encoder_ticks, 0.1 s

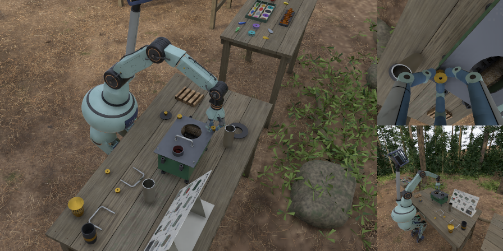R joints 3 29 75 0 65 167, 559 -29 191, 0 -1 -100, -98 -17 0, 21, tips 0 -18 146, 17 9 146, -16 10 146. Torso joints 167. Base. Camera 955 -1329 1575, -27 65 -71, 90 42 5
2079,2377,2905,2048,2785,3952,21,0,-18,146,17,9,146,-16,10,146,167,0,0,2048

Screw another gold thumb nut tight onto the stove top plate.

2079,2375,2907,2049,2784,3963,6,0,-13,143,7,6,141,-9,3,142,167,0,0,2048
